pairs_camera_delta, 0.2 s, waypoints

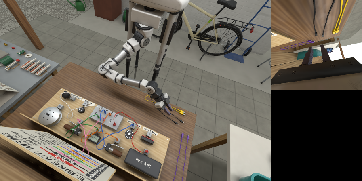R 233 144 844, 60 73 32, 54 -66 52, 27. Base. Camera 1658, 9 -56 -83

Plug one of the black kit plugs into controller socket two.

position x=+6 y=+13 z=+27 rotation rx=-2.2 ry=+3.4 rz=+0.5 | base forward=+0 left=+0 turn_left=+0.0
